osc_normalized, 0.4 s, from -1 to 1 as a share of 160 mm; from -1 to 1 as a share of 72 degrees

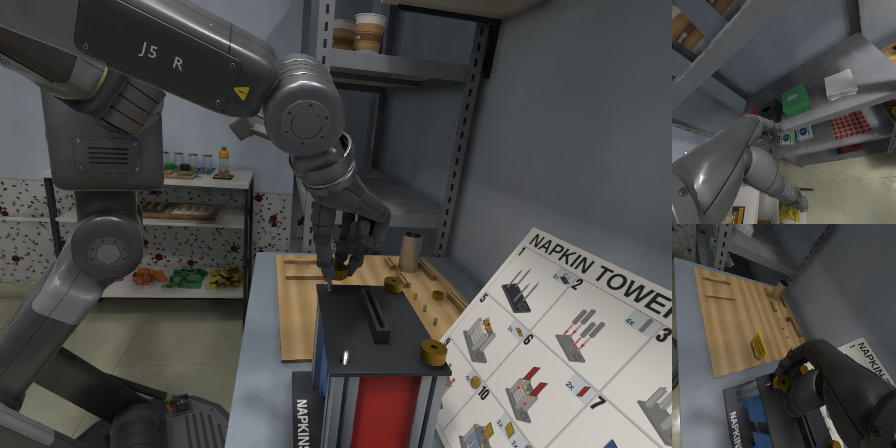R 253 -489 207, 0 1 -100, 91 42 0, 17, tips 14 30 124, 24 60 125, 6 63 125, -10 43 56, -22 42 51. L 338 425 400, 0 0 -100, -100 0 0, 96, tips 15 12 123, 21 -106 124, 4 -106 125, -13 -107 122, -28 -104 102. Base. Camera 39 -859 399, 46 83 -30, 88 -46 9

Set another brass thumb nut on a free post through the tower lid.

[-0.027, 0.051, -0.030, -0.001, -0.010, 0.000, 0.95, 0.008, -0.001, 0.005, 0.000, 0.000, 0.000, 0.000, 0.000, 0.000, 0.000, 0.000, 0.000, 0.000, 0.000, 0.000, 0.000, 0.000, 0.000, 0.000, 0.000, 0.000, -1.00, 0.000, 0.000, 0.000, 0.000, 0.000, 0.000, 0.000, 0.000, 0.000, 0.000, 0.000, 0.000, 0.000, 0.000, 0.000, 0.000, 0.000, 0.000]
